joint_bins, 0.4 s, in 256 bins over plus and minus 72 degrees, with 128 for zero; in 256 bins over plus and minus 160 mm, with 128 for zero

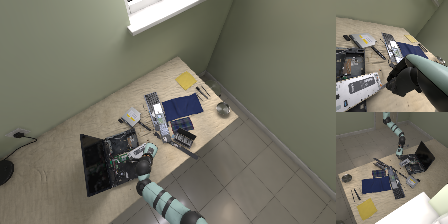R joints -23 -1 77 49 -49 36, 402 16 866, 8 16 -98, 57 -81 -8, 0, tips 15 38 124, 21 54 125, 5 51 124, -12 43 55, -28 40 51. Torso joints 596. Base. Camera 246 -34 1777, 30 -22 -93, -59 -81 0

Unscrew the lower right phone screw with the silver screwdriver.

135 123 132 113 129 134 0 128 128 128 128 128 128 128 128 128 128 128 128 128 128 128 128 128 128 128
